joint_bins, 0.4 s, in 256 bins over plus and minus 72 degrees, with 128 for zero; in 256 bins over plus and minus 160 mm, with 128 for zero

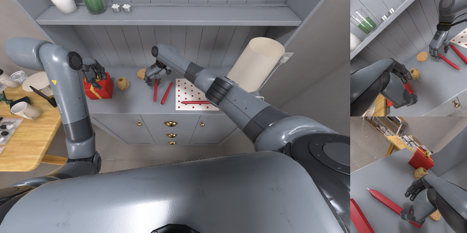R joints 61 10 -44 47 77 -64 -52, 662 55 948, 1 1 -100, 12 99 1, 33, tips 17 22 124, 26 71 125, 6 71 125, -15 72 121. L joints 18 17 2 128 20 -107 8, 528 265 1127, 0 0 -100, -99 13 0, 37, tips 17 -20 124, 26 -74 125, 6 -74 125, -15 -74 121. Torso joints 768. Base. Camera 114 -8 1504, 47 -6 -88, -13 -99 0

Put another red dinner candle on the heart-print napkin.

131 121 128 111 131 132 117 88 128 128 128 128 128 128 128 128 128 128 128 128 128 128 128 128 128 128 128 100 128 128 128 128 128 128 128 128 128 128 128 128 128 128 128 128
